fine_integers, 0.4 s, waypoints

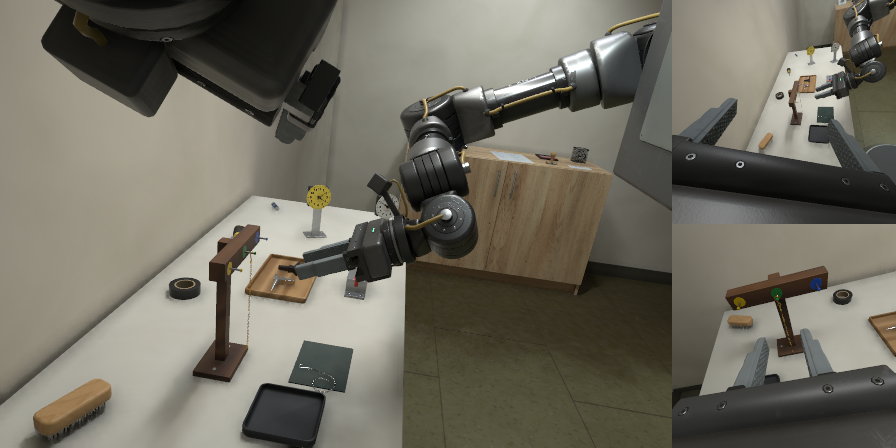R 551 0 996, 91 7 -41, 8 -100 1, 40. L 534 371 1273, 35 -87 -34, -88 -20 -42, 110. Camera 398 624 1285, 18 -93 -33, -97 -22 10
55142,-42,99565,-26103,-1045,-16788,3987,53365,37138,127251,15455,-16787,15063,11000

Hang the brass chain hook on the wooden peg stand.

54971,60,99615,-26129,-1060,-16746,3987,53393,37214,127213,15459,-16785,15065,11000
